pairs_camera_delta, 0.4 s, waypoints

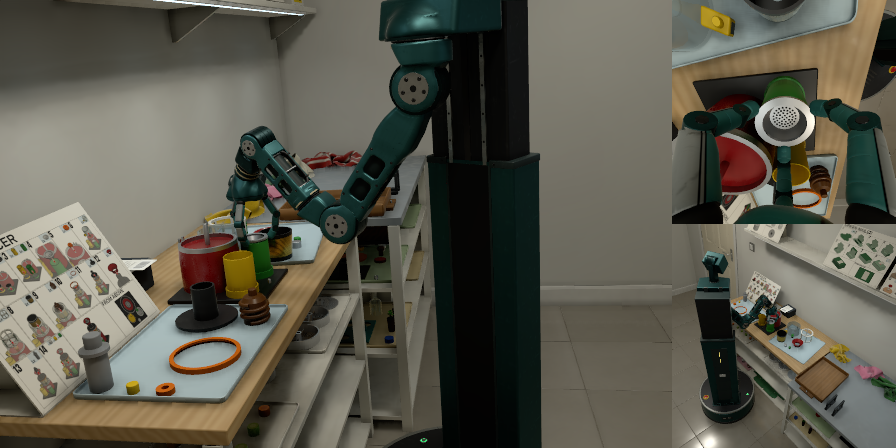R -204 28 1593, 9 96 26, 68 13 -72, 67, tips 0 -41 152, 37 21 153, -36 21 152. Base. Camera 1320, -9 -96 -26

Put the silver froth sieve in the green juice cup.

position x=+1 y=+3 z=+1 rotation rx=+0.0 ry=+0.0 rz=+0.1 grip=-15 thumb thumb_x=+0 thumb_y=+6 thumb_z=-1 index index_x=-6 index_y=-4 index_z=-1 middle middle_x=+6 middle_y=-4 middle_z=-1 | base forward=+0 left=+0 turn_left=+0.0
